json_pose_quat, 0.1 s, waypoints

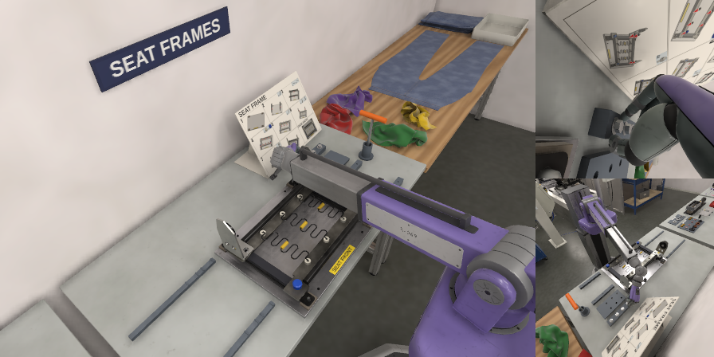R 791 -343 37, -35 -59 -73, 86 -52 1, 8, tips 15 28 122, 15 67 123, 6 36 87, -9 31 78, -18 32 70. Base. Camera 166 605 999, 47 -56 -68, -79 -61 -4
{"arm": {"position": [0.791, -0.343, 0.037], "rotation": [0.183, 0.811, 0.456, -0.318], "gripper": 0.008, "thumb": [0.015, 0.028, 0.122], "index": [0.015, 0.067, 0.123], "middle": [0.006, 0.036, 0.087], "ring": [-0.009, 0.031, 0.078], "little": [-0.018, 0.032, 0.070]}, "base": [0.000, 0.000, 0.000]}

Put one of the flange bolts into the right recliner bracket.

{"arm": {"rotation": [0.178, 0.810, 0.458, -0.319], "gripper": 0.002, "thumb": [0.015, 0.034, 0.122], "index": [0.015, 0.065, 0.123], "middle": [0.006, 0.036, 0.086], "ring": [-0.009, 0.031, 0.077], "little": [-0.018, 0.033, 0.070]}, "base": [-0.001, 0.000, 0.000]}
